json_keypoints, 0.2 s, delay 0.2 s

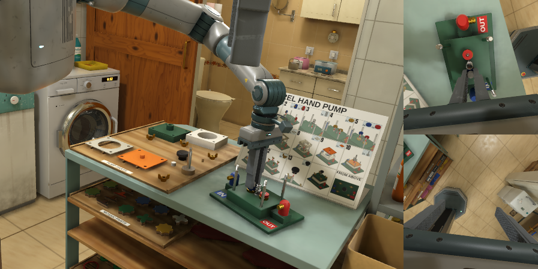R 436 -290 496, 0 0 -100, 0 -100 0, 128. L 561 306 69, 0 0 -100, -74 -67 0, 15. Camera 411 -687 530, -1 95 -32, 99 5 11
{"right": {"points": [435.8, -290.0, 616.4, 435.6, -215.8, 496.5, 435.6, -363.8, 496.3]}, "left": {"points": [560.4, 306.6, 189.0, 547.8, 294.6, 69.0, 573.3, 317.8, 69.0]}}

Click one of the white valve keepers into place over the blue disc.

{"right": {"points": [435.2, -289.7, 616.3, 435.1, -215.4, 496.5, 435.0, -363.4, 496.2]}, "left": {"points": [560.0, 307.1, 190.9, 543.3, 291.8, 70.9, 577.0, 322.5, 70.9]}}
